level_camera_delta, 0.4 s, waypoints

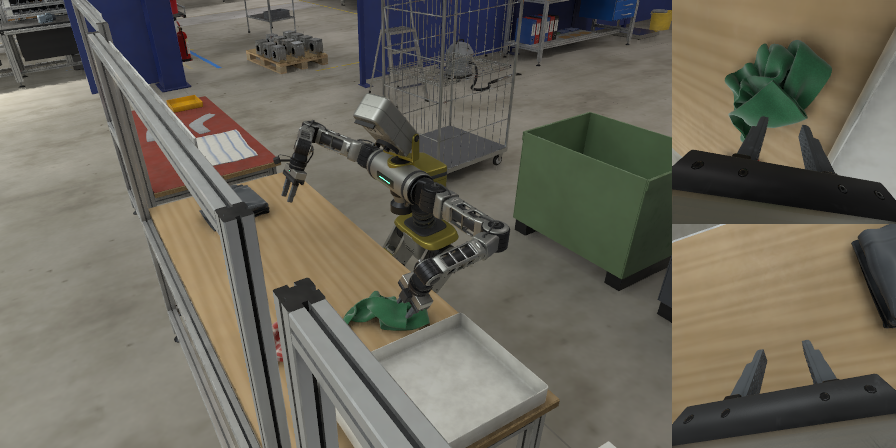R -252 967 1861, -37 91 -19, -45 0 89, 50. L 152 1077 1281, -27 89 36, 41 44 -80, 44. Base. Camera 1977, -3 51 86, 100 6 0

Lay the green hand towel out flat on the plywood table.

L502567489509503496500 B500500500
